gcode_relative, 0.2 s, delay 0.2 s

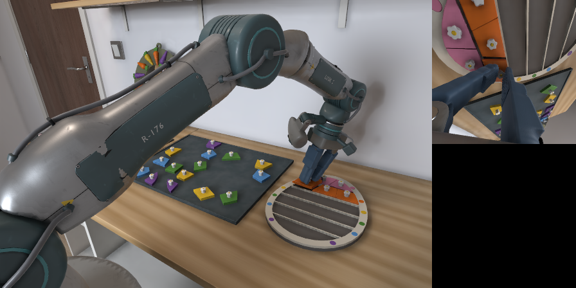R 608 336 42, -31 6 -95, -94 -19 29, 13. Base. Camera 226 -283 496, 19 88 -43, 97 -24 -7

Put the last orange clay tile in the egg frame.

G91 G1 X0.1 Y-0.2 Z-2.8 A-1.7 B-1.3 C0.0 S8.3
